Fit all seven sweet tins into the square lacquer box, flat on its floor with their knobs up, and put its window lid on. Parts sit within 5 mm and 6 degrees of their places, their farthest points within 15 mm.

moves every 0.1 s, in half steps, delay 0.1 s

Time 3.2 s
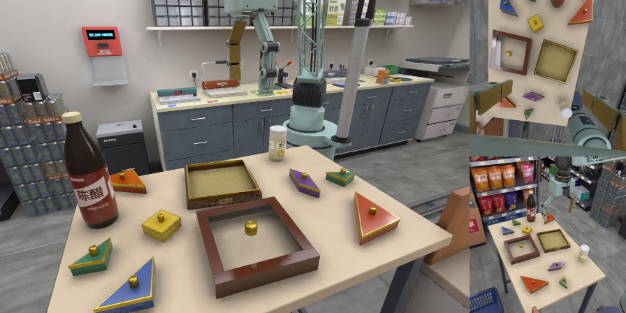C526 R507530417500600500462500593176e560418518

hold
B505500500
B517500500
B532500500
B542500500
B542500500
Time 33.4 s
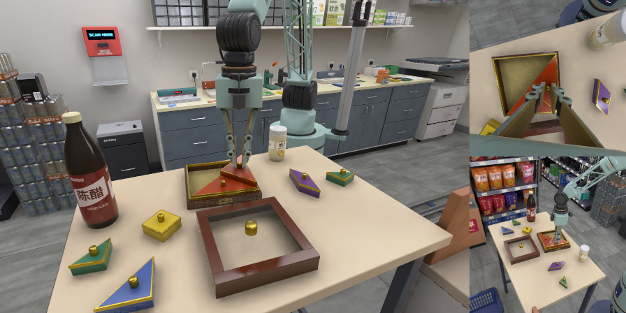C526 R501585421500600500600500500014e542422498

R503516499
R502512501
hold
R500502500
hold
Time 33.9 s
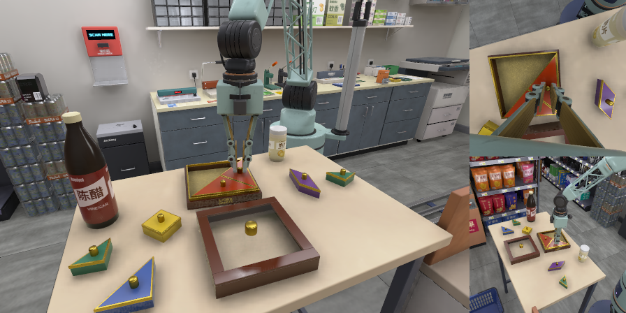C526 R501588420500600500600500500014e541423497

hold
R502500501500500500511
R500498500
hold
hold
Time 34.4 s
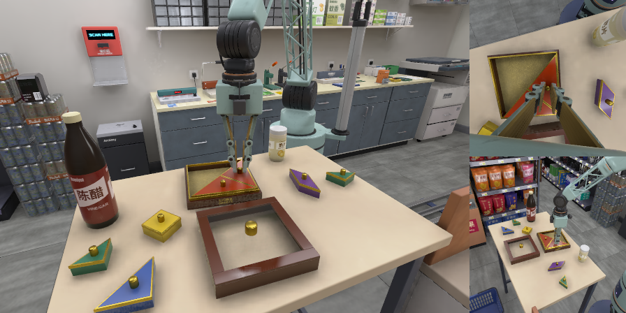C526 R501588420500600500600500500025e541423497

R500498500
R501492498
R499472497
R496458491499500502517
R487460475
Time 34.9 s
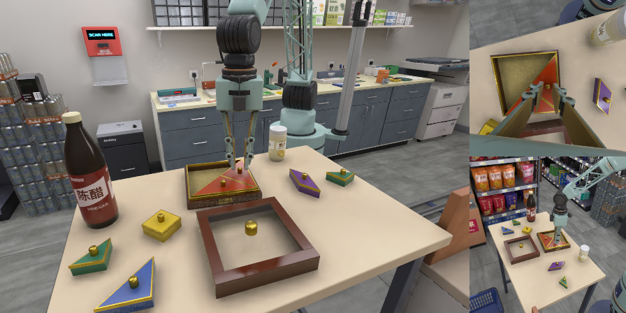C526 R501582420500600500600500500025e543421500

R476472452
R465488428
R457498411498500499500
R453504402
R453502402
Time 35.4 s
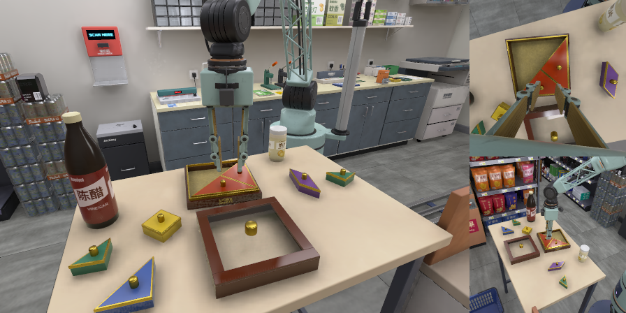C526 R491578400500600500600500500042e536428488

R455502403
R453502402
R452504403
R452504403495500504500
R452504403
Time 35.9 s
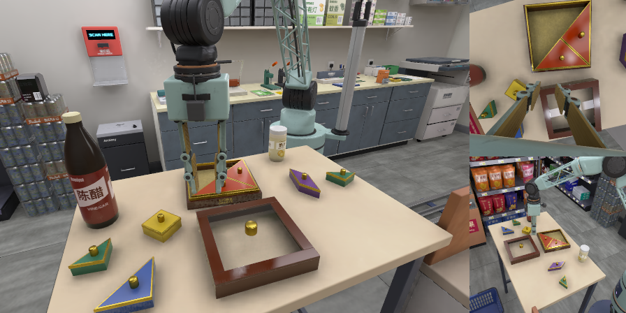C526 R479578375500600500600500500042e527443469

R453502402
R453504402
R453504402
R453504402493500503500
R452504403
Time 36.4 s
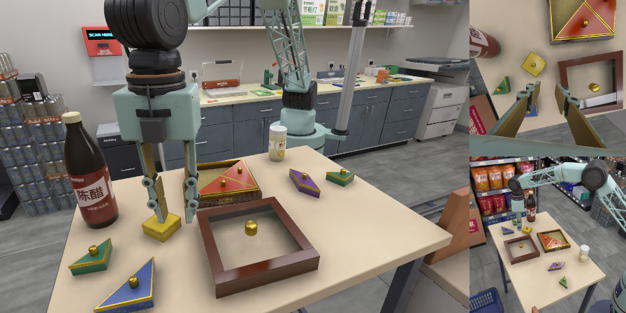C526 R466578349500600500600500500042e518463451

R453508406
R455514410
R463518427
R475520446
R484520469
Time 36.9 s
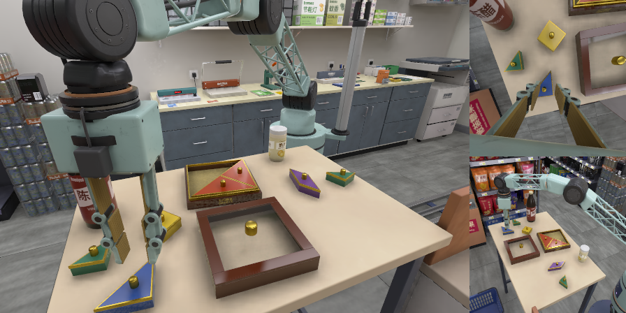C526 R456581328500600499600500500042e510490434

R492520486
R496512495
R498506499
hold
hold
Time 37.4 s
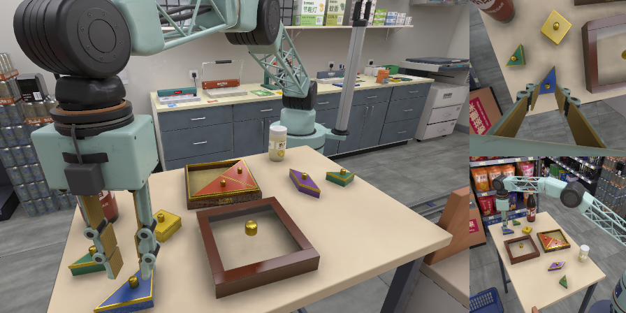C526 R455584326499600498600501500042e510492433

hold
hold
R500508500500500500486
R498518499
R499526497
R499528497
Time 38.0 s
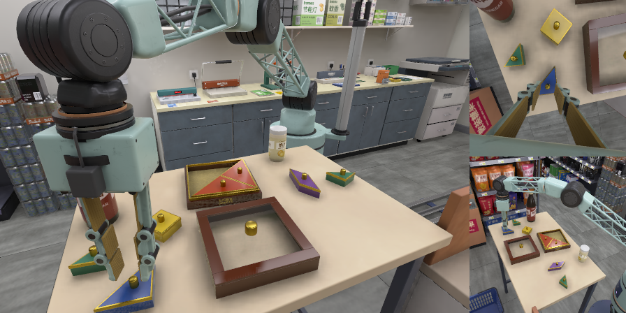C526 R455587326499600497600501500029e509493433

R501522498
R500514500499500502472
R500506500
hold
hold
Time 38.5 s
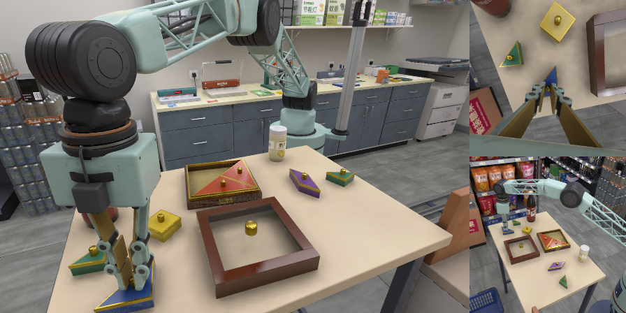C526 R455591326498600497600502500014e510492433

hold
R500498500
R499490502
R500466504500496500500
R501446510500492500500
R504442524500482500500
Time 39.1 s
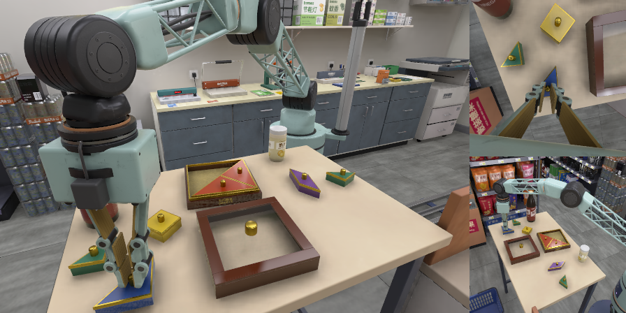C526 R455586327498600497600502502014e510490435

R504452535500470500500
R504464543501464498500
R505474544501464498500
R506484542503464499500
R505486544503462499500
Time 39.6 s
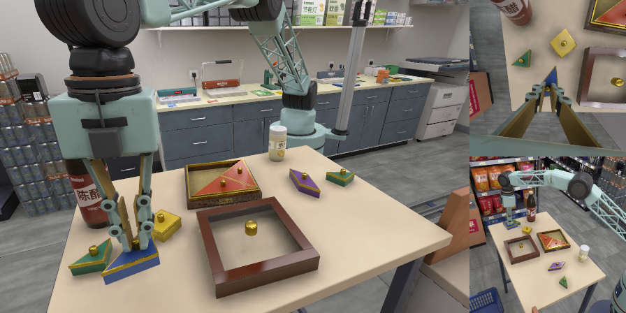C526 R456576337499600496595502530014e512474444

R505490544503462499500
R505492544501464498500
R504496543501464498500
R503498544503462499500
R505498544502462501500
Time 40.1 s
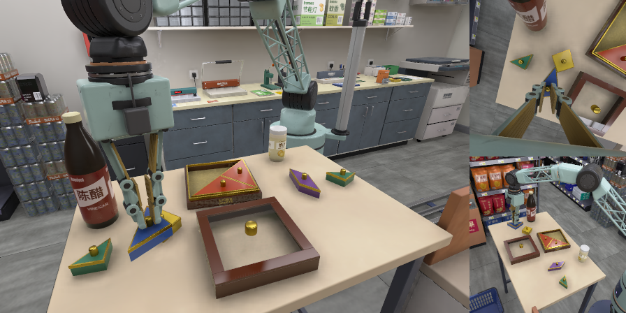C526 R457574348501600496578502562014e514463453

R508498543502462501500
R506498542501464498500
R504500543501464498500
R504498543501464498500
R505498544503462499500
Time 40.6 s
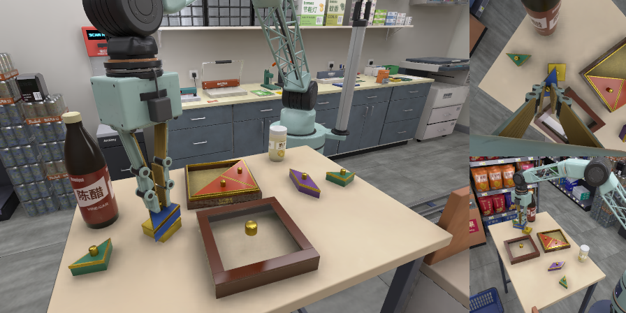C526 R459574360502600496552503586014e515454462

R505500544503462499500
R505498544503464499500
R505498544503464499500
R504500543502462501500
R504500543502462501500
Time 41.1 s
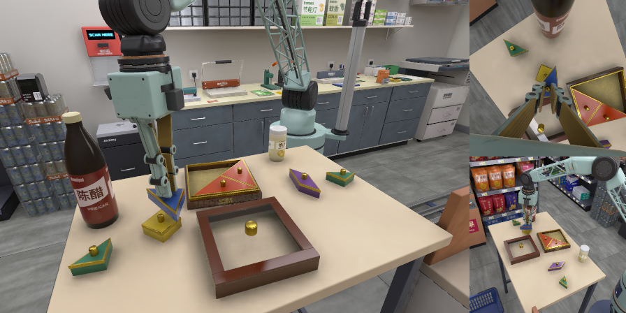C526 R461574372503600497519502598014e517447469

R505498544501464498500
R505498544501464498500
R505500544503462499500
R505500544503462499500
R505500544503464499500
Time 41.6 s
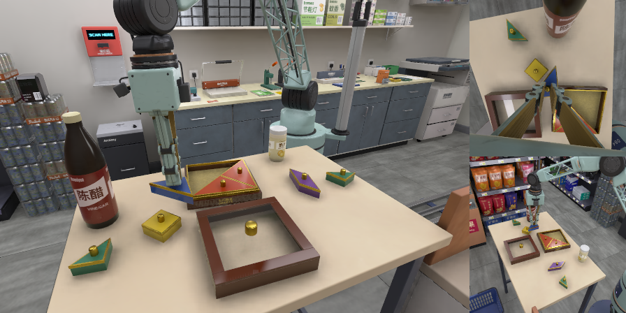C526 R462574384503600498483503598014e519441477

R505500544503464499500
R504498543502462501500
R504498543502462501500
R505500544501464498500
R505500544501464498500
